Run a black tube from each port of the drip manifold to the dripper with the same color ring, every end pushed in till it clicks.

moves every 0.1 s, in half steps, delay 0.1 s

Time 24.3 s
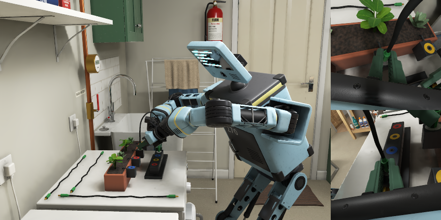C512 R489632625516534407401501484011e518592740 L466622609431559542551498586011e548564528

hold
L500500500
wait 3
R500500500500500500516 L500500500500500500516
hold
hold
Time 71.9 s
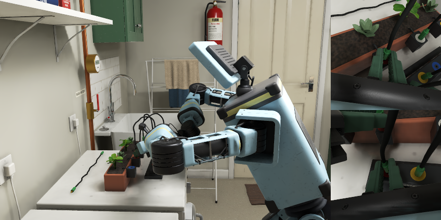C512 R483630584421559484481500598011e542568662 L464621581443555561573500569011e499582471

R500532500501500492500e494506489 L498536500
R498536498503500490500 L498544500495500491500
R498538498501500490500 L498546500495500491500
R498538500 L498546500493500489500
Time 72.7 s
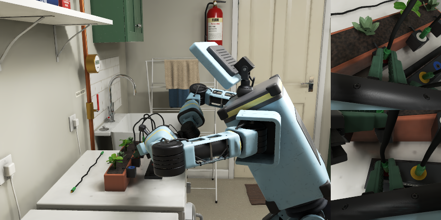C512 R483632584421559484481501598011e542568661 L464622581443555561573499569011e499584471

R498514500499500494500 L498518500495500493500
R498502500500500498500 L498504500496500497500
R498490500500500500500 L496490501498500500500
R498488500 L496488501
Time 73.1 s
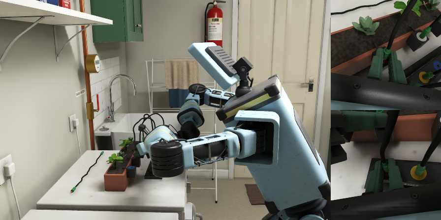C512 R483632584421560484481501598011e542569662 L464622581443556560573500569011e499584471

hold
L498486500
hold
R502500500500500500500 L502498500500500500500
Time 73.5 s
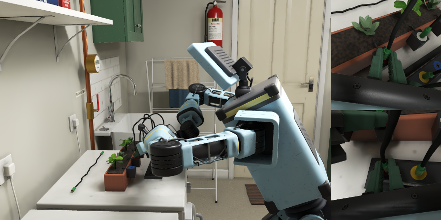C512 R483632584422561484480501598011e542568662 L464622581444557560573499569011e499584472

hold
hold
hold
R500500500
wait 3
R502500500500500500516 L502500500500500500516
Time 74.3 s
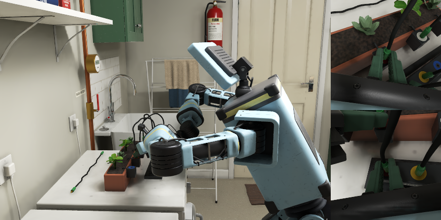C512 R483632584422561484480501598011e542568662 L464622581444557560573499569011e499584472

hold
hold
R500502500
hold
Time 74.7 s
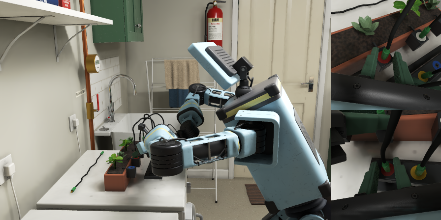C512 R483631584422561484480501598027e542568662 L464622581444557560573499569027e499583472

R508488501500500502500 L505488493502500502500
R523470505499500504500 L514466482502500504500
R537454507 L526444470
R552446511e520456518 L534428463
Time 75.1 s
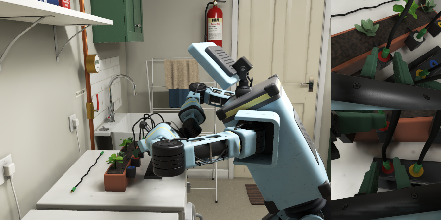C512 R486627585421559484481501598027e543567663 L466617578443556560573500569027e500583469

R552440528502502500500e530446530 L527416458
R541440551e545450549 L514410454498500498500
R525444571502504500500e557456563 L497418444493500495500
R515452585502504500528e565468568 L481430428491500493518
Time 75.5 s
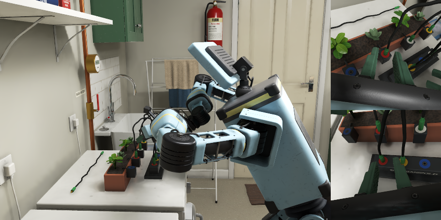C512 R496614593421559485482500598027e550557671 L471598568443557560573500569027e507575460

R512456589504504499500e574472571 L471438415491500491500
R510456590504504499500e579476568 L468444411491500491500
R510456590502506500500e583482564 L468450409491500491500
R510456591502506500500e586488559 L466452410491500491500
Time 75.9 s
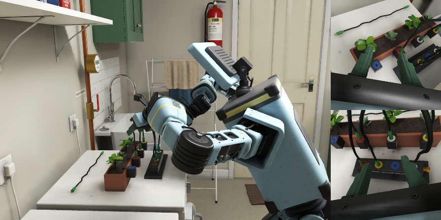C512 R499604612421560489485498599055e566550686 L465585550447564556573500569045e516571450

R509456588504504499500e584498554 L464454410489500491500
R509458584504504499500e575518551 L464456412489500491500
R506464574 L470464423491500493500
R504474558502504498500 L478472440493500495500
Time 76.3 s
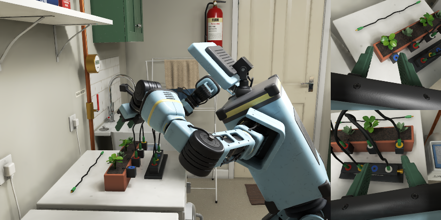C512 R501594631421560493488496599055e584550698 L457575530452571551573500569045e522571446

R502482534e526514517 L485484464496500497500
L494494485
R500502502500500500500
R500500500
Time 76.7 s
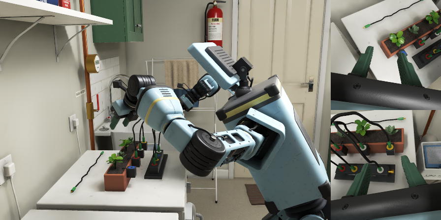C512 R502591637421561494489496599055e591554703 L455572523453574549573501568045e523570445

hold
B500500497
B498502489
B496504477
B495505466
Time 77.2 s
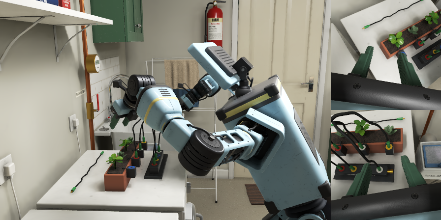C512 R503592639421561495491496599055e593554703 L454572525454574550574501568045e521570446

B493506456
B492508447
L500500500 B491509438
B490510432
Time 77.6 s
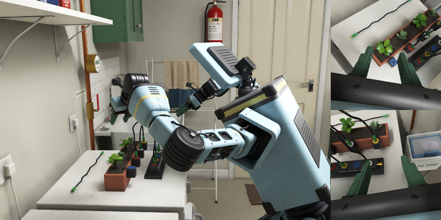C512 R515591649421561505504496600055e613554700 L453572542461574555582501557045e508570455

B489511428
B488511425
B488512423
B489512423
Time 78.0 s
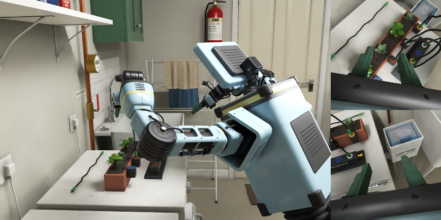C512 R539591661424561522525496597055e645554690 L454572571474574562592501538045e490570474

B489511425
B489510429
B490510435
B491509442
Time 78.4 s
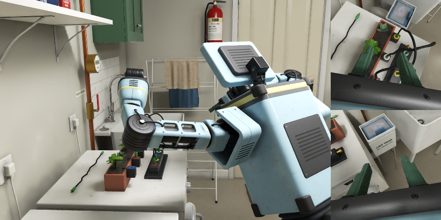C512 R565591669431561539547496588055e676554673 L463572601489574567599501516045e475570498

B493507450
B494506459
B495505470
B497503481
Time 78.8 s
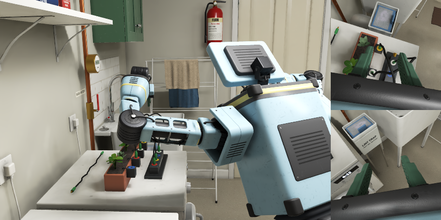C512 R584591670438561550560496580055e694554657 L472572619499574568600501500045e468570516

B499501492
hold
hold
hold
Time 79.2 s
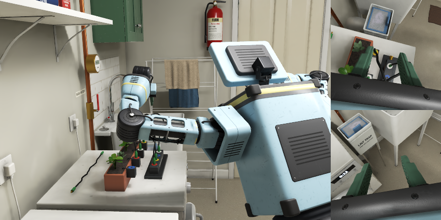C512 R589591670440561552563496578055e698554653 L475572623502574568600501497045e467570520

hold
L476518487494500501500
L450538474486500502500
L426556461480500501500
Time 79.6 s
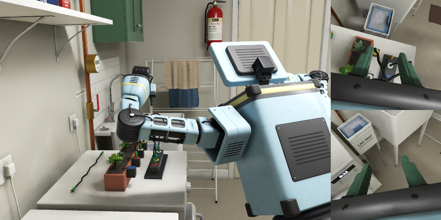C512 R589591670440561552563496578055e698554653 L473573622501575566600501497045e467571519

L415564455476502501500
L409570449474502501500
L408570447472500502500
L408568443472500504500
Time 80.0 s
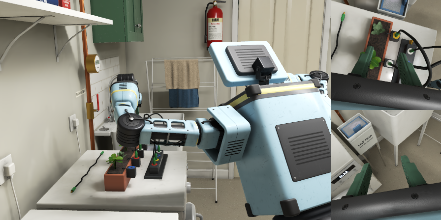C512 R589591670440561552563496578055e698554653 L455587612501585553600501496045e467574516

L408566441472500504500
L407564439470500502500
L409564439468502502500e499496520
L409562435468502504500e497494525
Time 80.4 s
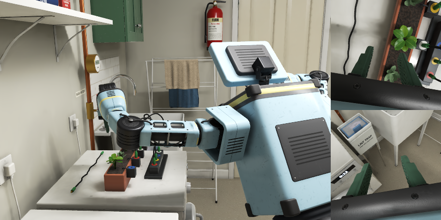C512 R589591670440561552563496578055e698554653 L434602599500594533600501495045e467576517

L410556429466500504500e496496531
L413552421462500503500
L420544414460502503500
L434526398454502504500
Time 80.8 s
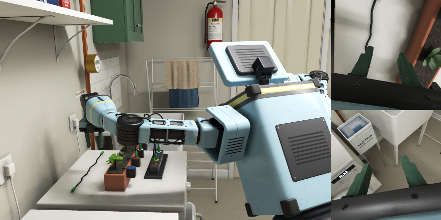C512 R589591670440561552563496578055e698553653 L415615583500600507600501493045e466575523

L449512384448502505500
L465522384446502505500
L474542396448502505500
L485556433462500503500
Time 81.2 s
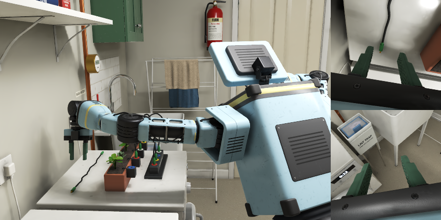C512 R589591670440561552563496578055e698553653 L404620559497596471600500491045e466576528

L494556471480500503500
L499534492490502501500
L500512498
hold
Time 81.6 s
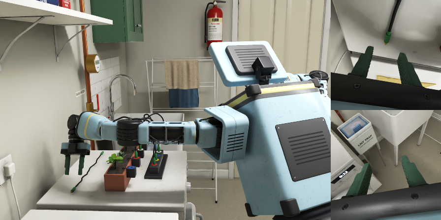C512 R588591670440561552563496578055e698553653 L401631549496588453600500491045e465580529

hold
L499518492502498502485
L500538482502496502500
L500550482502496500500
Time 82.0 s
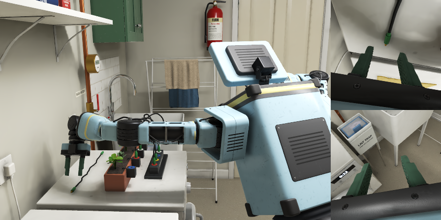C512 R589591670440561552563496578055e698553653 L401633549496588453600500491045e465580528

L498550488
L499542496
L500528500
L500514500
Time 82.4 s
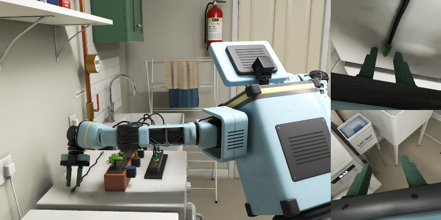C512 R588591670440561552563496578055e698553653 L401643546497589454600500493030e465584527

hold
hold
L500498500500500500470
hold
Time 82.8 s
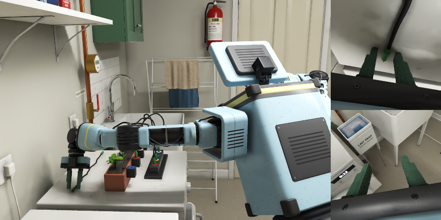C512 R589591670440561552563496578055e698553653 L401645546496589454600500493030e465584527

L500500500
hold
hold
hold
R502498502 L503472506504498503500
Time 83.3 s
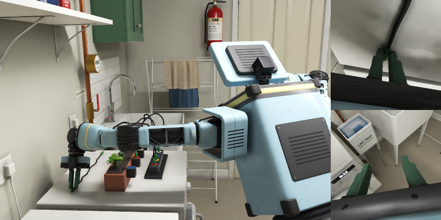C512 R589591670440561552563496578055e698553653 L401645546496589454600500493011e465584527

R504498503 L506442513509496507500
R506496503 L514418528515494510500
R506496503500498500500 L524408547520494516500
R506496503 L533408566525492519500
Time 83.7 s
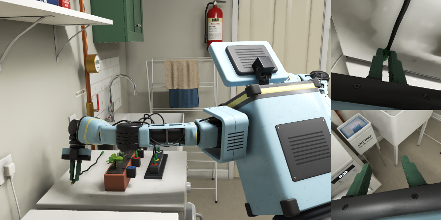C512 R589591670440561552563496578055e699554652 L403634549493591460600505496011e466581522

R506496503e506504497 L538414578529490520500e505478477
R507496505500498500500e509502495 L543422585531488522500
R509496505 L546430589531488522500
R509496507 L548436593531490522500
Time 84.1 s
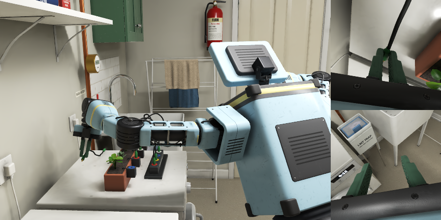C512 R591590671439561551562496579055e701554652 L411615566480596479597522506011e467577516

R509496507500498500500e510514499 L549438595531490520500
R509494507e512518500 L554440592528494516500
R511496507500498498500e512516500 L562442591528500514500
R511494509 L570444588526504511500
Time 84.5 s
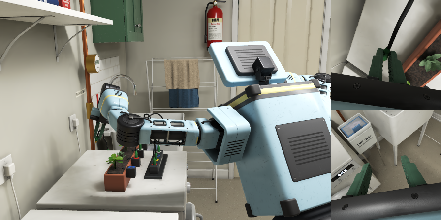C512 R593589673439561550561496579055e703557651 L422601586466594499592534518011e467574519

R511494509500498500500 L575446583521508507500
R511494511 L579448580519512506500
R513494510500498500500 L581448578519516504500e502474532
R513494510500496500500 L584450576516518502500e505468536
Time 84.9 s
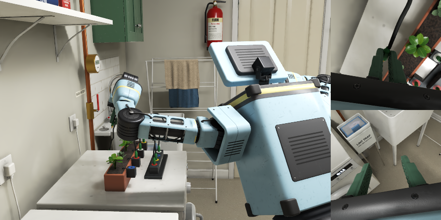C512 R595588675438561549560496580055e706558650 L439588605460590517591537520011e466570525

R514492512 L586450573516520500500
R512494513498498500500 L588450573516520500500
R510494513500496500500 L588450573514522500500
R510496513 L590452573512524498500
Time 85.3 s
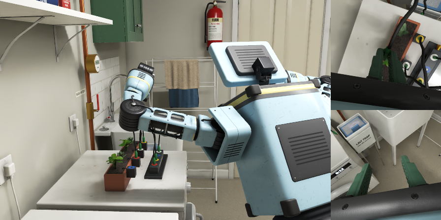C512 R598586677437562548558496581055e709560648 L458577621463586534593536511011e468563535

R510498515500498498500 L592452571512524496500
R508500515 L594452568512524498500e519468554
R504500516500498500500 L594452568512526498500e523466553
R502502514 L596452568512528496500e526470557
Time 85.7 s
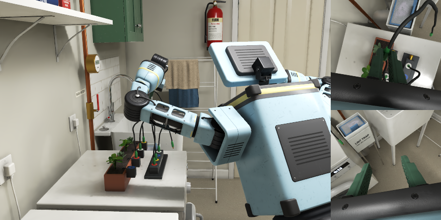C512 R600586680437562546556496582055e711561648 L478566637471583547594535497011e471557547

R502504512500498500500 L597452566509528495500e530472559
R500506512 L597454564510528497500e534472560
R497508510 L597454564510528497500e538472560
R495506509500498500500 L599454564510530497500
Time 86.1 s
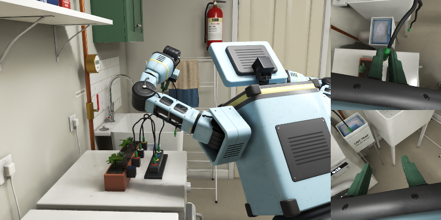C512 R601587683436562545555496583055e711562648 L499556652484580558592533480011e478550561

R495506507 L599454564507530495500
R495506507 L599454564507530495500
R495504505 L599454562507530495500
R494504503 L599456560509530495500
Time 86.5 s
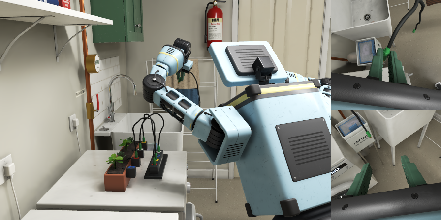C512 R599588685436562545554496584055e710562648 L521545666500577564586532461011e489545575

R496504502 L596458554507530495500
R496504502 L579466546506526497500
R496504502 L559472535506518497500
L531486518504510498500
